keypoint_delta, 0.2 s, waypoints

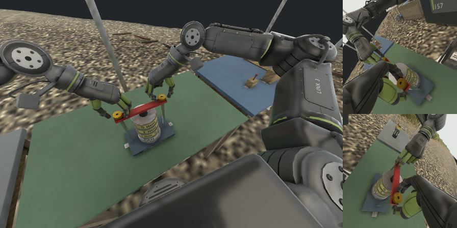R -38 315 335, 1 100 0, -98 0 -20, 43, tips 15 18 124, 24 76 125, 6 76 125, -10 40 65, -22 40 59. L -192 316 245, -1 100 1, -98 -1 -21, 43, tips 15 -18 124, 24 -76 125, 6 -76 125, -10 -40 65, -21 -39 58. Base. Head -22 52. Camera 1292, 0 79 61, 100 0 0

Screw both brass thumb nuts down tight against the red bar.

R500500500485501520512500480t500500500i500500500m500500500r500501501l500500500 L500499501514500479488500518t500501500i500500500m500500500r500500500l500500502 B500500500 E501500
